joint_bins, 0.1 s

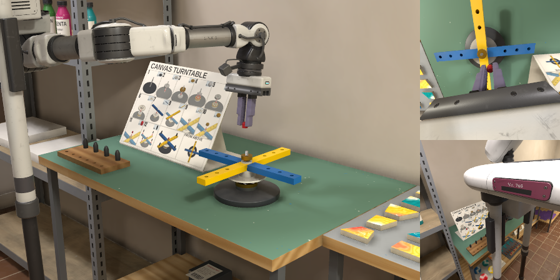R joints 89 98 -94 76 96 -97 -22, 591 -476 194, -15 -2 -99, -16 99 0, 14. Torso joints 687. Base. Camera -508 -1526 603, 65 70 -29, 73 -68 -2

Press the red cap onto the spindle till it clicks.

126 124 126 122 125 129 123 15 128 128 128 128
